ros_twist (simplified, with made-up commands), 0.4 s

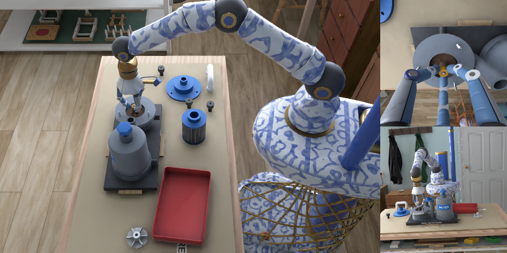R 651 41 932, 1 0 -100, 30 95 0, 16, tips 0 -16 147, 14 8 148, -14 8 148. Base. Camera 268 817 1874, 14 -60 -78, -97 -23 0

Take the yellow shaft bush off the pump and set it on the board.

twist: {linear: {x: -0.002, y: 0.002, z: 0.009}, angular: {x: 0.00, y: 0.00, z: 0.00}}
gripper: {position: 0.000}
thumb: {thumb_x: 0.000, thumb_y: 0.042, thumb_z: -0.021}
index: {index_x: -0.043, index_y: -0.027, index_z: -0.029}
middle: {middle_x: 0.049, middle_y: -0.030, middle_z: -0.031}
cmd_vel: {linear: {x: 0.000, y: 0.000}, angular: {z: 0.000}}
